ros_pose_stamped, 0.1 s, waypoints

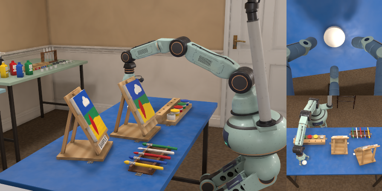R 588 -262 73, -1 0 -100, 84 54 -1, 68, tips 0 -42 146, 36 21 147, -37 21 147. Base. Camera 266 1743 608, 12 -96 -25, -99 -12 -1
pose: {position: {x: 0.5881, y: -0.2622, z: 0.0735}, orientation: {x: -0.478, y: -0.878, z: 0.004, w: 0.003}}
gripper: {position: 0.0682}
thumb: {thumb_x: 0.0000, thumb_y: -0.0417, thumb_z: 0.1465}
index: {index_x: 0.0363, index_y: 0.0212, index_z: 0.1466}
middle: {middle_x: -0.0368, middle_y: 0.0214, middle_z: 0.1465}
base: {forward: 0.0000, left: 0.0000, turn_left: 0.000}

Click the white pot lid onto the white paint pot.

pose: {position: {x: 0.5880, y: -0.2621, z: 0.0536}, orientation: {x: -0.476, y: -0.879, z: 0.004, w: 0.003}}
gripper: {position: 0.0678}
thumb: {thumb_x: 0.0000, thumb_y: -0.0419, thumb_z: 0.1465}
index: {index_x: 0.0360, index_y: 0.0210, index_z: 0.1464}
middle: {middle_x: -0.0368, middle_y: 0.0215, middle_z: 0.1464}
base: {forward: 0.0001, left: 0.0000, turn_left: 0.000}
